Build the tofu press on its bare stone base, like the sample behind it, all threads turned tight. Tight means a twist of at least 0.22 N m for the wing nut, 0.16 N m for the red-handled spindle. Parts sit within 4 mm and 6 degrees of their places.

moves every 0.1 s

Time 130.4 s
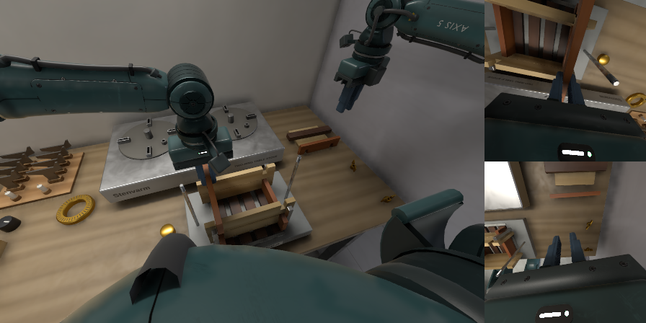C548 R570573365500600500589500546018e612523303 L481590315499600499405499470011e413522288 E482548

L500510500
L500513500
L500516500
L500517500
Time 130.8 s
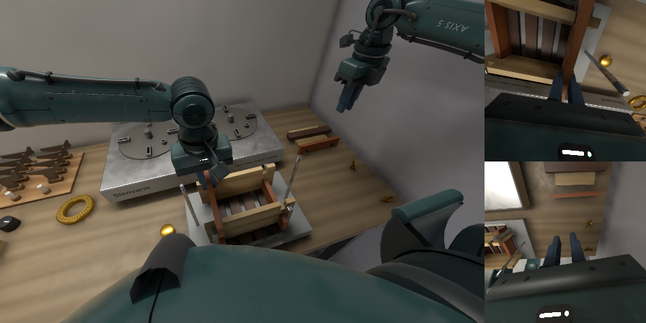C548 R570573365500600500589500546018e612523303 L481596315499600499405499470011e413525289 E482548

L500517500
L500514500
L500511500
L500507500
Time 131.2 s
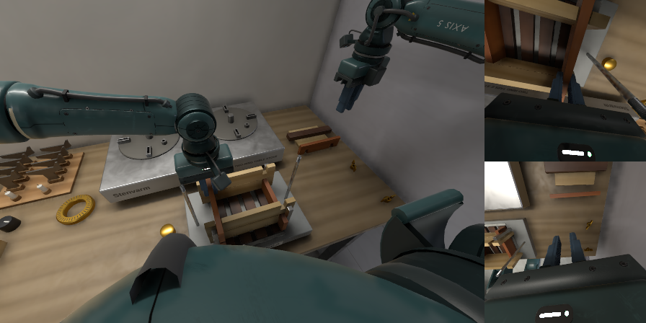C548 R570573365500600500589500546018e612523303 L481602315499600499405499470011e413528289 E482548

hold
hold
L500501500500500500510
L500501500500500500507
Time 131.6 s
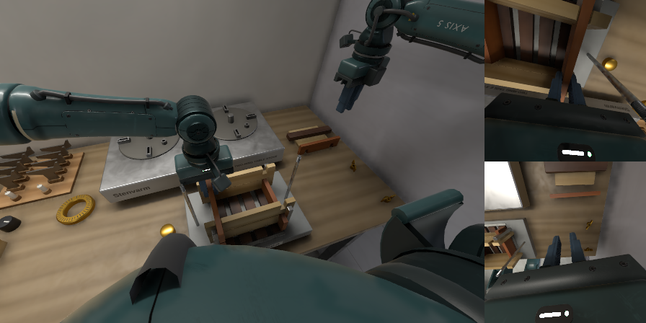C548 R570573365500600500589500546018e612523303 L481602315499600499405499470018e413528289 E482548

hold
hold
R500500501500499500509 L500496499
R499501502500497500500 L500491499e498492498
R498503504500494500500 L499480500e498487497
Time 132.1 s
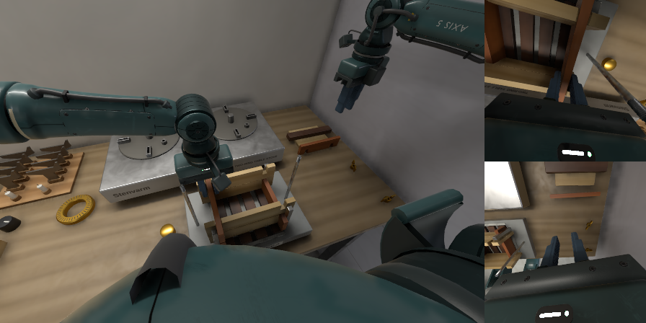C548 R570573366500600500588500548027e612523303 L481601315499600499405499470018e413527289 E482548

R498506506500490500500 L499468500e497481495
R498508508500486500500 L493459499500495500500e491478491
R497509510500483500500 L483457498500487500500e483476485
R497510510500481500500 L471463496500482500500
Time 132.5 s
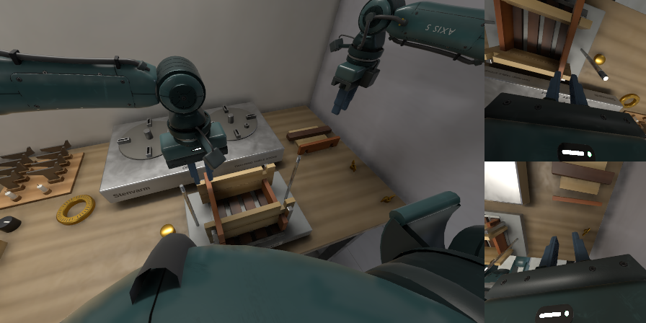C548 R569577369500600500577500563027e610523305 L478585314499600500408499462018e409518285 E482548

R497510510500481500500 L460474494500481500500
R497510510500481500500 L453486493500481500500
R497511510501481500500 L449494493499481500500e463497469
R497511509501481500500 L449497492499481500500
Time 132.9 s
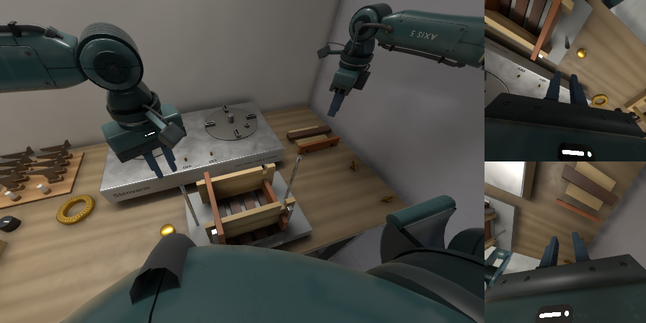C548 R567581373500600500556500583027e607524309 L459578312500600500422500437018e395515274 E482548

R498511508500482500500 L449498492500481500500
R498512508500482500500 L449499492500481500500
R498513508500481500500 L448499493500481501500e473504464
R498513507500481500500 L449498493500481501500e477503464
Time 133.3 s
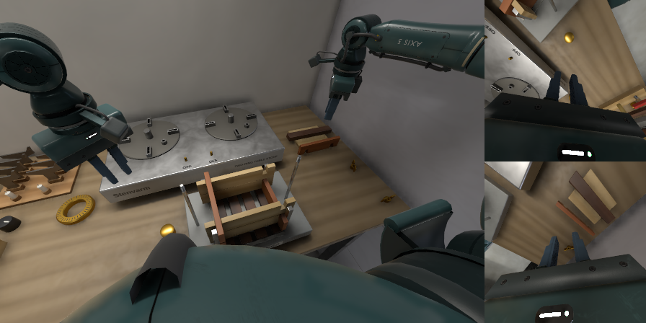C548 R566586377500600500531500595027e605526311 L437577308500600500443500418018e381517258 E482548

R499513506500482500500 L449498492499481500500e480505465
R498513505500482500500 L449498492499481500500e482507465
R498513505501481500500 L449498493500481500500e485508467
R499514505500481500500 L449498493500481501500e487508468
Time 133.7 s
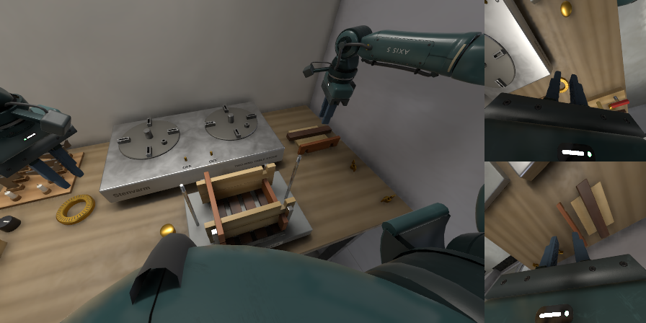C548 R565592379500600500504500600027e603527313 L415576305500600499468500405018e373520243 E482548

R499514504500481500500 L449498492500482501500e490508471
R499514503500481500500 L449499492500481501500e492508473
R499514503500482500500 L449499493500481500500
R499520503500486500500 L449498493500481500500
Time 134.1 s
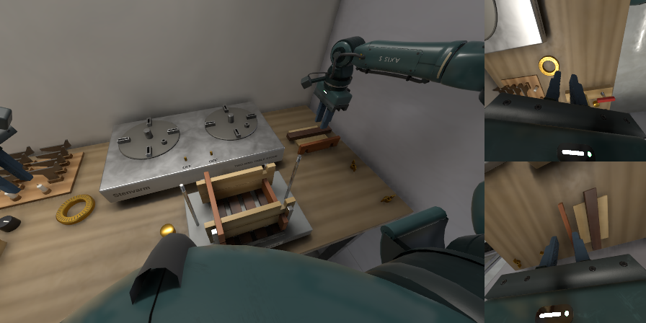C548 R565598381500600500477500597027e601530315 L394575302500600500496500400018e369523231 E482548

R499530502500492500500 L449498493500481500500
R500532501 L452498493499482501500
R501524500e496505504 L456499493499484501500
R500513500 L465499494500487500500
